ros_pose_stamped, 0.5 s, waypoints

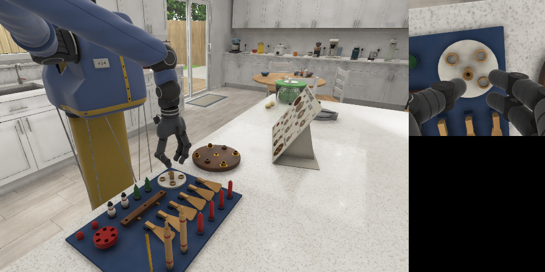R 689 -87 94, -2 4 -100, 1 100 4, 25, tips 0 -25 177, 15 23 178, -15 23 178. Base. Camera 1274 -556 530, -62 67 -42, 73 68 0
pose: {position: {x: 0.6892, y: -0.0874, z: 0.0937}, orientation: {x: -0.003, y: -1.000, z: -0.020, w: 0.012}}
gripper: {position: 0.0253}
thumb: {thumb_x: 0.0000, thumb_y: -0.0245, thumb_z: 0.1767}
index: {index_x: 0.0152, index_y: 0.0233, index_z: 0.1782}
middle: {middle_x: -0.0152, middle_y: 0.0233, middle_z: 0.1782}
base: {forward: 0.0000, left: 0.0000, turn_left: 0.000}

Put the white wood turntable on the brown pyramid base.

pose: {position: {x: 0.6979, y: -0.1017, z: 0.0724}, orientation: {x: -0.003, y: -1.000, z: -0.021, w: 0.008}}
thumb: {thumb_x: 0.0000, thumb_y: -0.0249, thumb_z: 0.1770}
index: {index_x: 0.0152, index_y: 0.0231, index_z: 0.1785}
middle: {middle_x: -0.0152, middle_y: 0.0231, middle_z: 0.1785}
base: {forward: 0.0001, left: 0.0000, turn_left: 0.000}
